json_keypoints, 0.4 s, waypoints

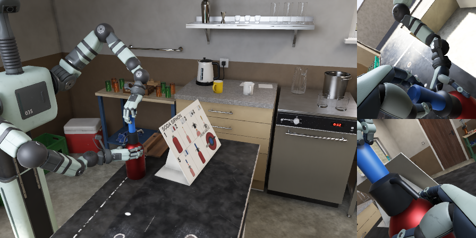R 447 207 159, 0 99 -14, 100 0 -1, 74, tips 14 -1 105, 19 81 106, 5 89 105, -9 91 102. L 449 215 294, -1 -1 -100, -6 100 -1, 22, tips 12 -22 104, 20 -57 105, 5 -56 105, -9 -36 47. Base. Camera 1128 -721 788, -39 83 -40, 91 42 -2
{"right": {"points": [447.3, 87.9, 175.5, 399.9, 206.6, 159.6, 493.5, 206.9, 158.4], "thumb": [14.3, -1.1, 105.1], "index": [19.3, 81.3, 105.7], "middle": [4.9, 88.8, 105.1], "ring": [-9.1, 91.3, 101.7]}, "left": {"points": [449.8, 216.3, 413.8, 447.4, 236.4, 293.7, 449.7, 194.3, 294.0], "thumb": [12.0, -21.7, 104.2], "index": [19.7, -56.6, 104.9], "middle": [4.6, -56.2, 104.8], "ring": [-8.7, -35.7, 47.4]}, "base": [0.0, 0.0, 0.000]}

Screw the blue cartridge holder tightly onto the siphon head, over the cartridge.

{"right": {"points": [446.6, 88.2, 171.3, 406.9, 206.8, 153.7, 485.5, 207.0, 153.1], "thumb": [5.2, 33.3, 102.2], "index": [16.7, 69.6, 106.8], "middle": [4.7, 78.3, 106.0], "ring": [-7.4, 81.7, 103.9]}, "left": {"points": [448.9, 215.7, 414.0, 447.3, 228.8, 294.0, 448.0, 201.3, 294.1], "thumb": [14.0, -43.6, 97.2], "index": [18.9, -48.0, 101.9], "middle": [4.6, -47.2, 101.8], "ring": [-8.7, -35.8, 47.3]}, "base": [-0.1, 0.2, 0.000]}
